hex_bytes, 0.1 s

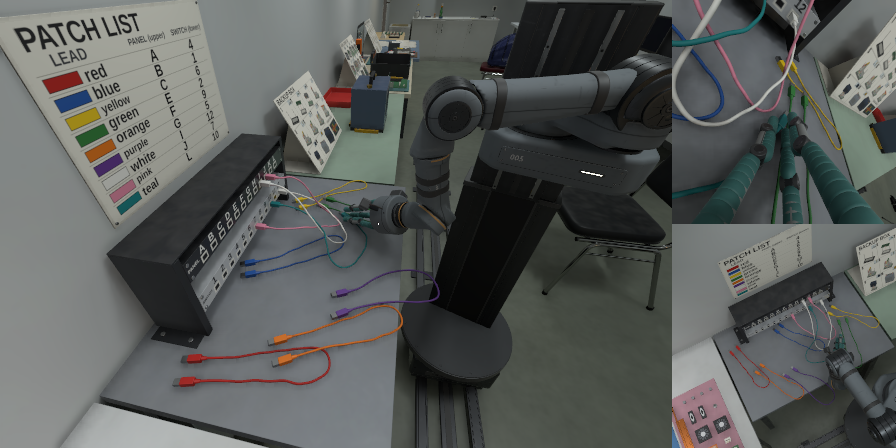R 35 555 721, -61 47 64, -33 -88 34, 18. Base. Camera 576, -1 63 77, 100 1 0

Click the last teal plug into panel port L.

800800800800800800FF3800800800
